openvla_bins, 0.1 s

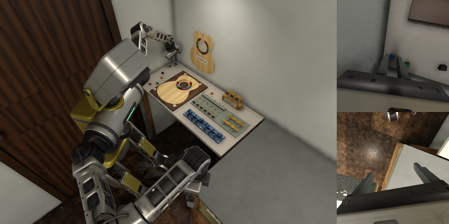R 93 267 723, 8 65 76, 31 -74 60, 110. L 52 -379 1531, 27 50 82, -75 65 -14, 22. Base. Camera 950, -8 -65 -76

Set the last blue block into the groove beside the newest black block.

128 128 128 128 128 128 255 129 130 133 128 127 126 51 128 128 128
